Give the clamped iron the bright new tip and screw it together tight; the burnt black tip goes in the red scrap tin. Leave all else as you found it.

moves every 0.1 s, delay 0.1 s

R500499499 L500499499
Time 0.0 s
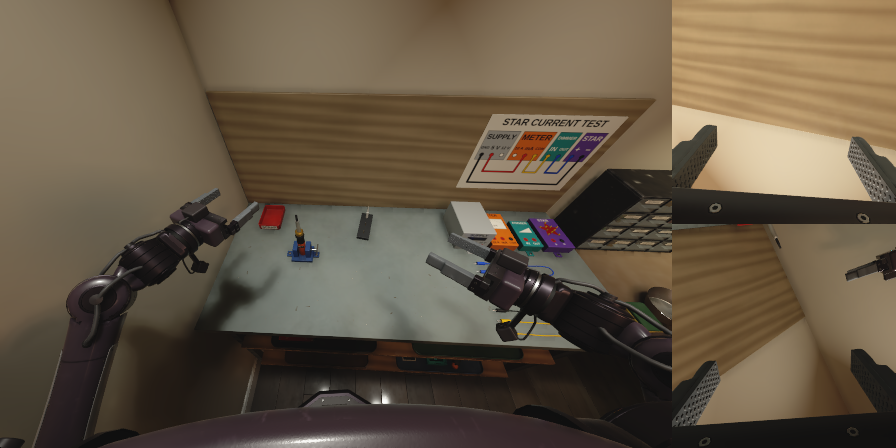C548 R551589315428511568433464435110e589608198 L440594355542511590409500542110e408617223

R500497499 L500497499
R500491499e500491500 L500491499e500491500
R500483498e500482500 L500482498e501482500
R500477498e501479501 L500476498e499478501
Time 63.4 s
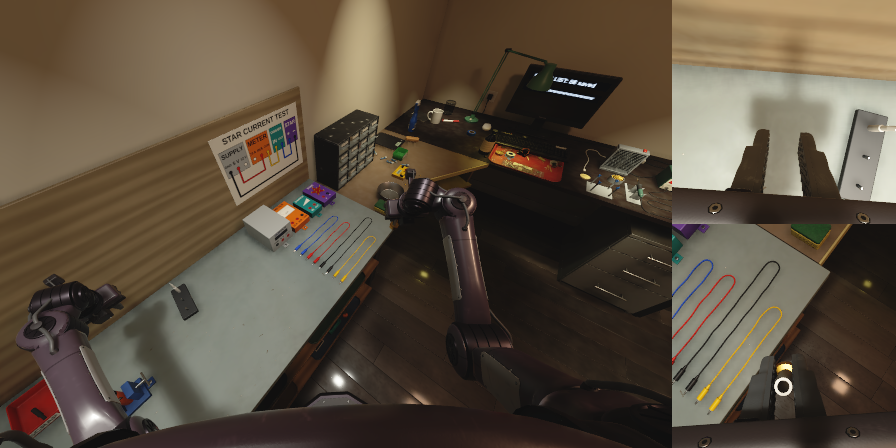C549 R549637377497588548600500505013e566616274 L342670318470592525564500577024e420622240

L530516537498507498500
L529515534499507498500
L526513530499506498500
L521511525499505498500
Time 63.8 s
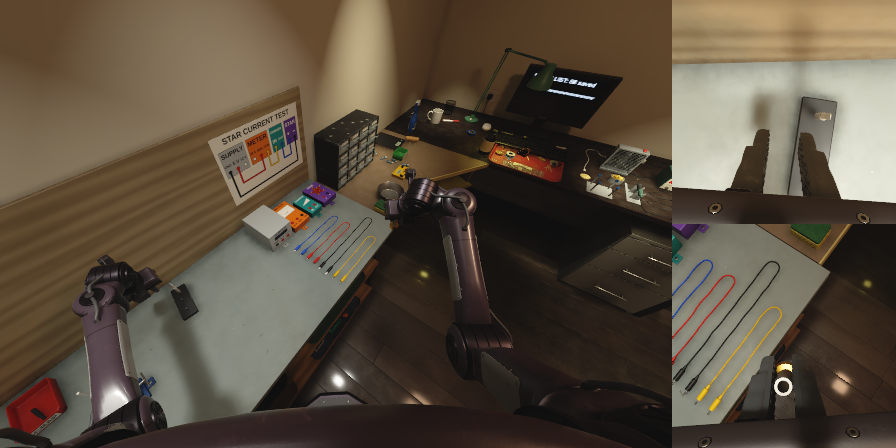C549 R549637376497588548600500505013e566616274 L354678334475594525572500570024e419621247

L514506517
L507502506500501500500
L503499500
hold
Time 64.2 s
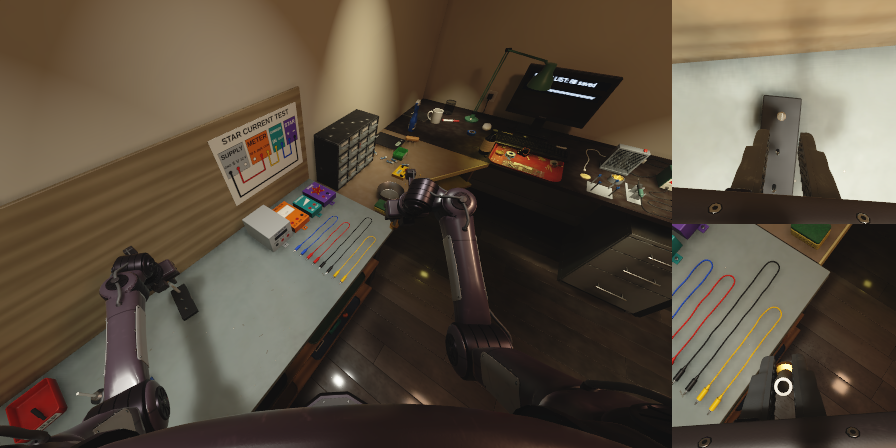C549 R549637376497588548600500505013e566616274 L359681341477594525574500567024e418620249

hold
hold
L494512505500500500521
L488525510
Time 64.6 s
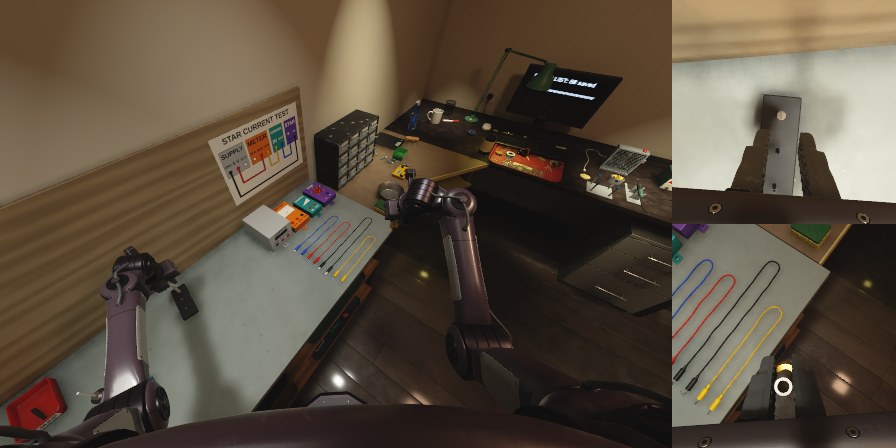C549 R549637376497588548600500505013e566616274 L359681341477594525574500567024e417619252

L488531510
L491531507
L495525503
L498518500
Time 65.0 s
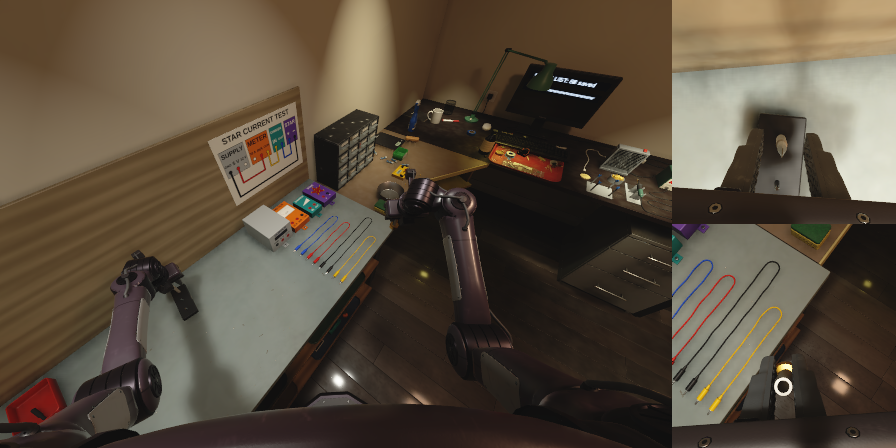C549 R549637376497588548600500505013e566616274 L354695345478594525574500567045e413613260

L500509499
hold
hold
hold
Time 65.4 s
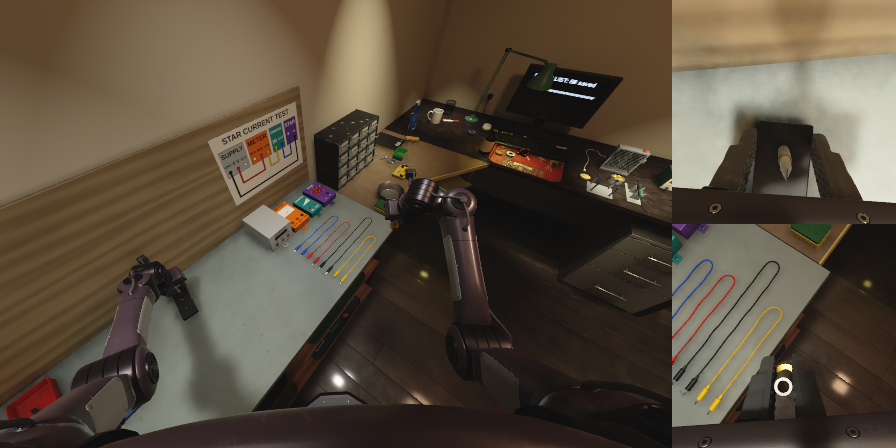C549 R549637376497588548600500505013e566616274 L353699346477594525574500567045e412612262

hold
hold
L502498499
hold
hold
L502498498
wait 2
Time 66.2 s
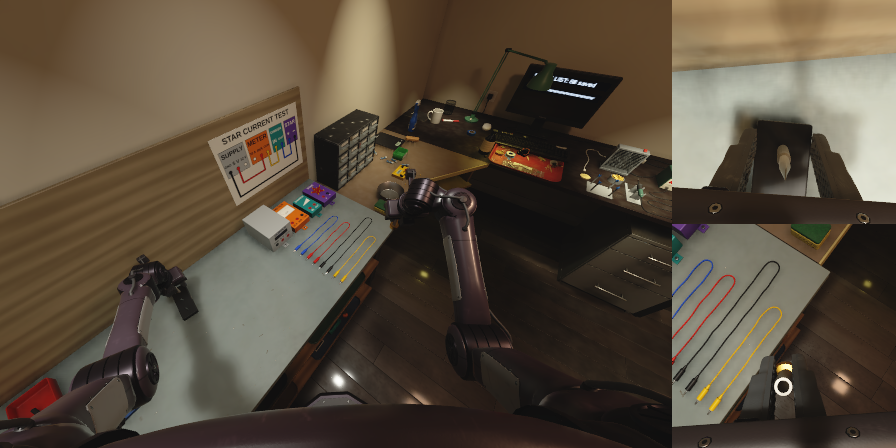C549 R549637376497588548600500505013e566616274 L354699346477594525574500567045e412613261

L501498500500500500460
L501499500500500500460
L500499499500500500460
hold
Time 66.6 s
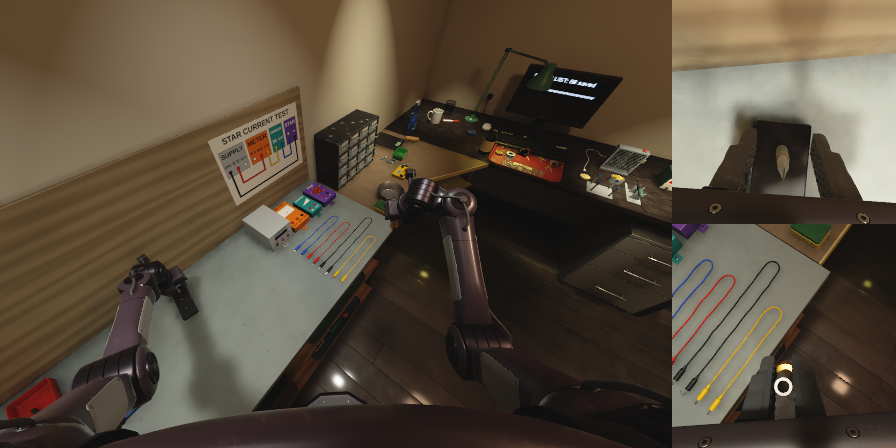C549 R549637376497588548600500505013e566616274 L354699346478594525574500567045e412612262

L501498499500500500460
hold
hold
L502497499
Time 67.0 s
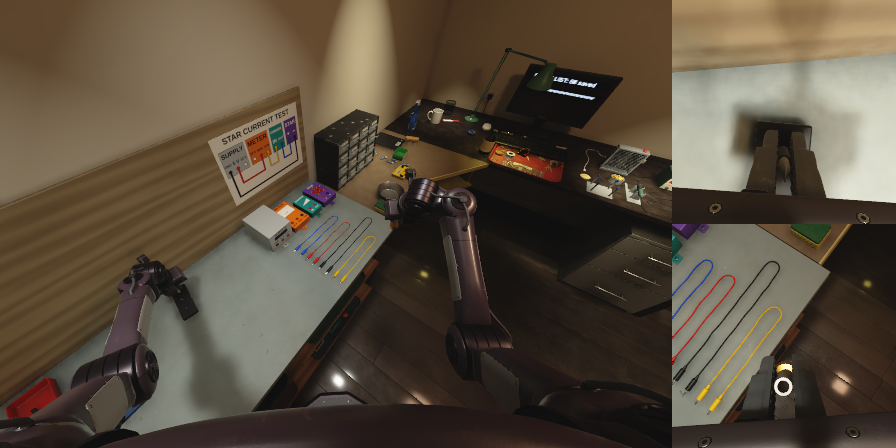C549 R549637376497588548600500505013e566616274 L354699346478594525574500567009e412612262

L502488499
L502477498
L501469494501498500500
L501466487501496500500
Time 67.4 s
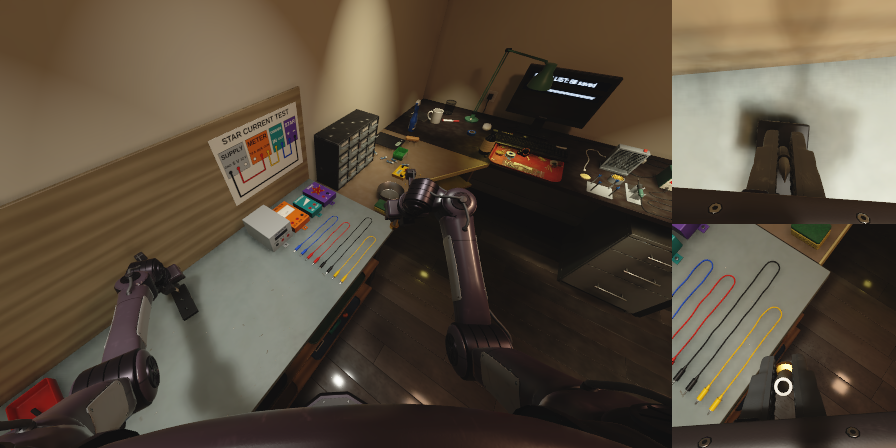C549 R549637376497588548600500505013e566616274 L354693346478594525574500568009e414615257

L502468473500491500500
L501472459499487500500
L501474453500485500500
L500475452500483500500
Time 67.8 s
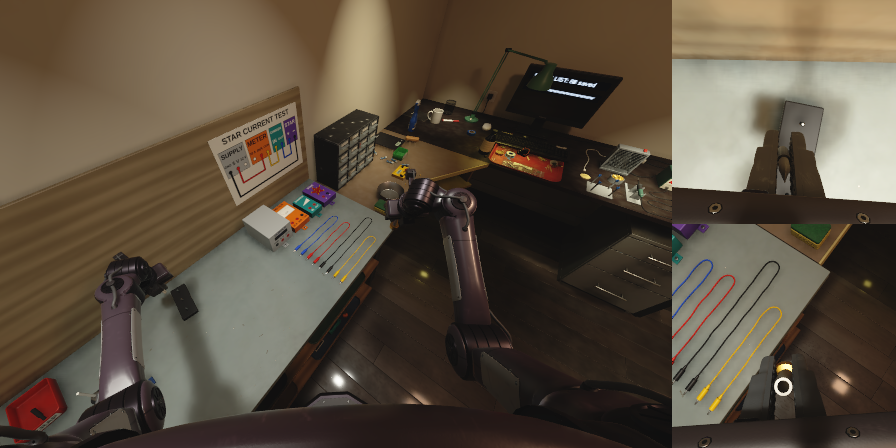C549 R549637376497588548600500505013e566616274 L353679332474594521563500578009e420622244

L500475452500483500500
L501475452499484500500
L501476452499484500500
L501476452500483500500
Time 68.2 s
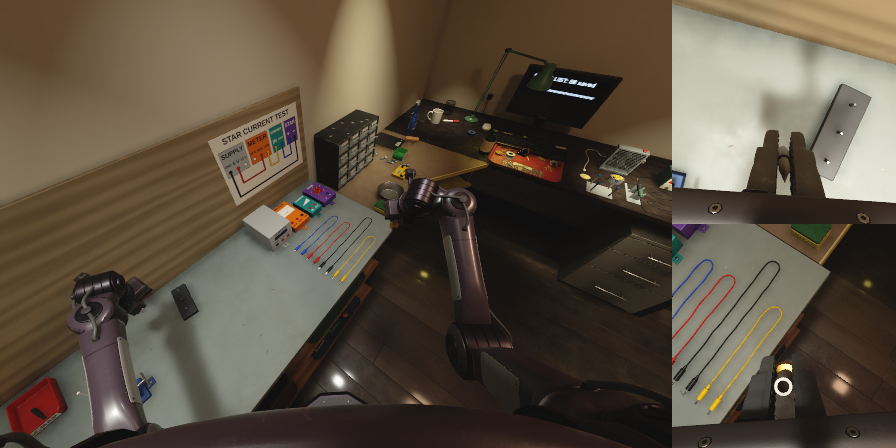C549 R549637377497588548600500505013e566616274 L353668312469594514542500591009e427625231

L501476451500483500500
L501475451500484500500
L501476452500484499500
L501478453500484499500
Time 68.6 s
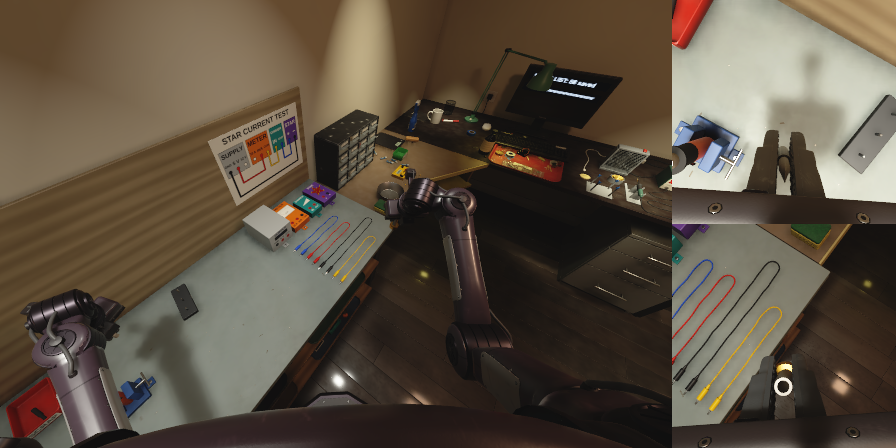C549 R549637377497588548600500505013e566616274 L353658290467594507518499598009e434626222

L501485455499484500500
L501493459499486500500
L500500465500488500500
L500504471500490500500
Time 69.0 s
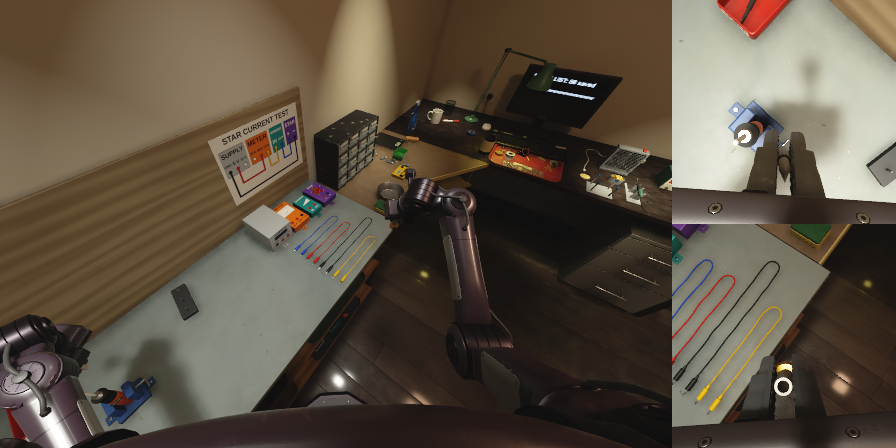C549 R549637377497588548600500505013e566616275 L353652272467594499496500600009e439625215

L501505479500493500500
L501503487500496500500
L501501494
hold
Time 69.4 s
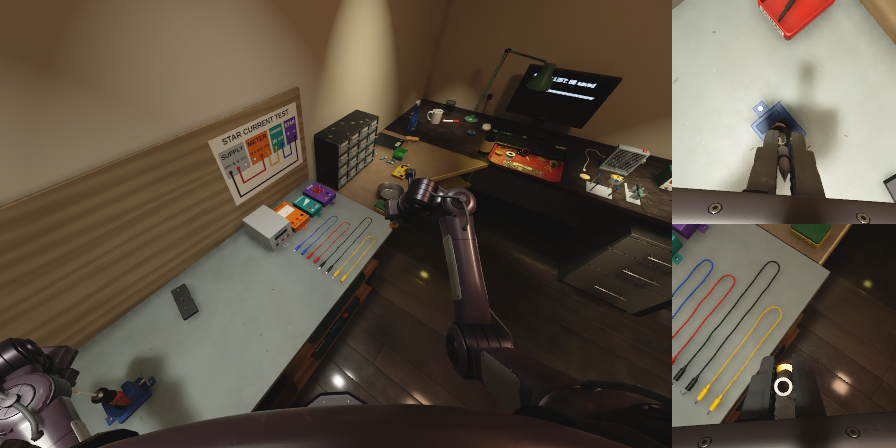C549 R549637377497588548600500505013e566616275 L353654264467594496486500599009e441624213

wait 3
L500499499
L500500499
hold
hold
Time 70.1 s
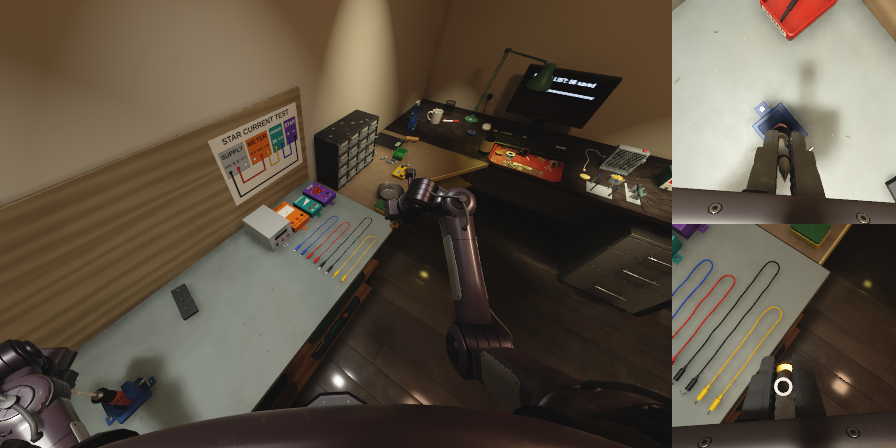C549 R549637377497588548600500505013e566616275 L353655264467594496487500599009e441624213

hold
L500500498500499501500
L500502498
L500502499
L501502499
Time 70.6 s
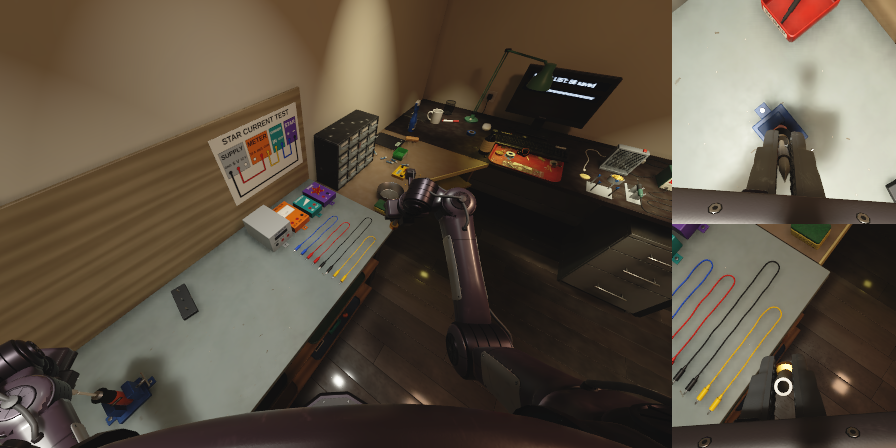C549 R549637377497588548600500505013e566616275 L353655264466594495486500599009e441624212

L501503499
L501504499
L500504499
L500504498
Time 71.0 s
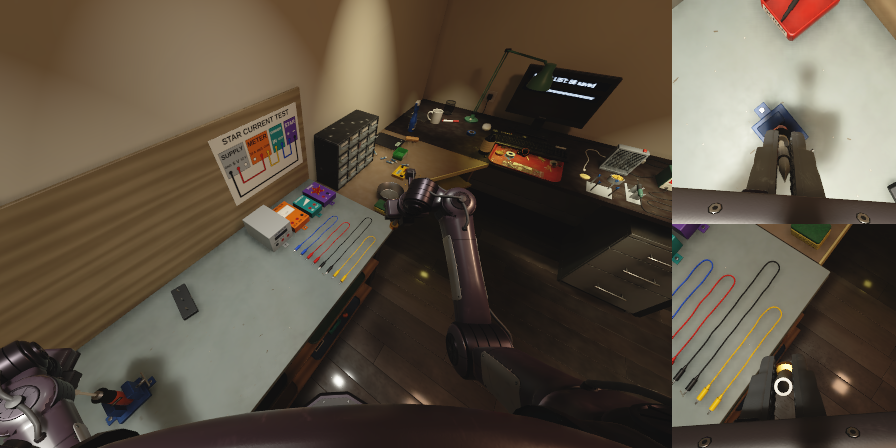C549 R549637377497588548600500505013e566616275 L353657264466594495486500599009e441624212

hold
L501500499
hold
hold
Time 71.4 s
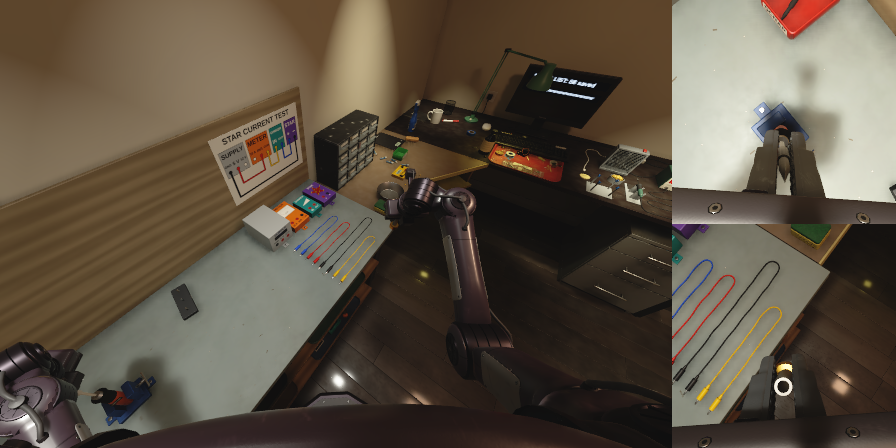C549 R549637377497588548600500505013e566616275 L353658264466594495486500599009e441624211

L500504499
L500509499
L501510499
L501509499
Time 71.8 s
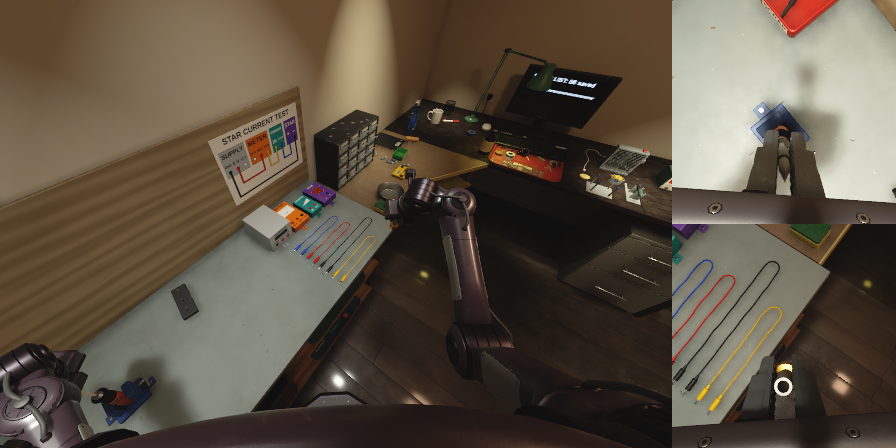C549 R549637377497588548600500505013e566616275 L353661264466594495486500599009e442624211

L500508499
L500506499
L501503499
hold
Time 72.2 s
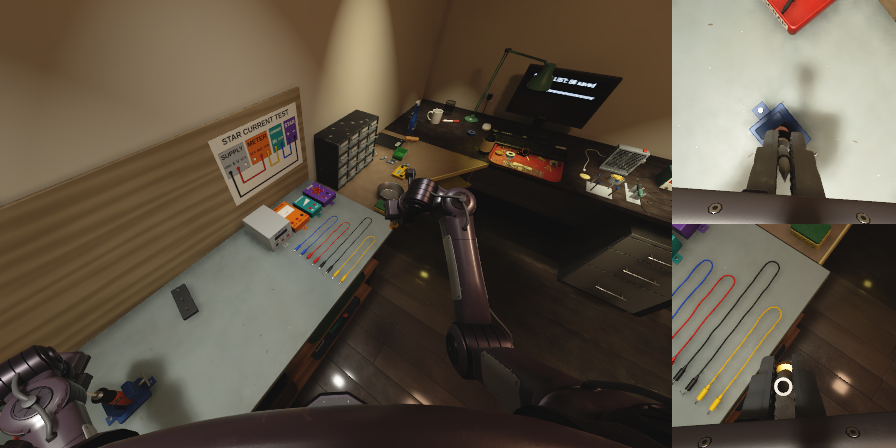C549 R549637377497588548600500505013e566616275 L353664264466594495486500599009e442624211

hold
L501502499500501500521
hold
L501502499500500499500
hold
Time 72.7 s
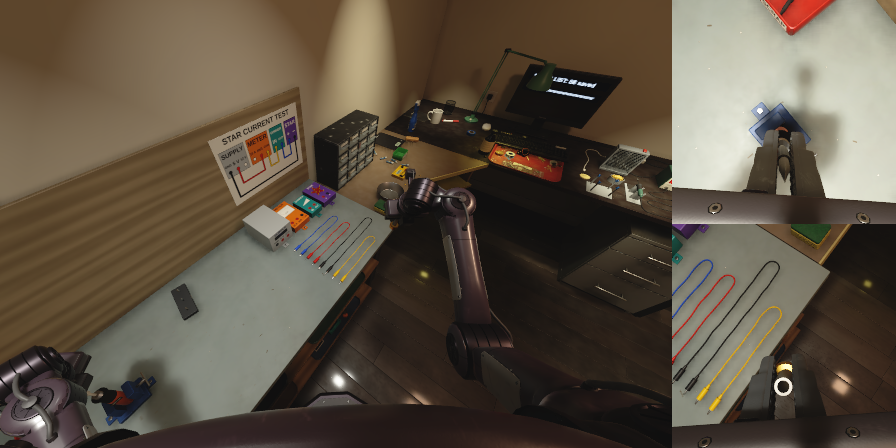C548 R549637377497588548600500505013e566616275 L353664264466594496486500599015e442624211

L500500499
hold
L508498500
L520496502
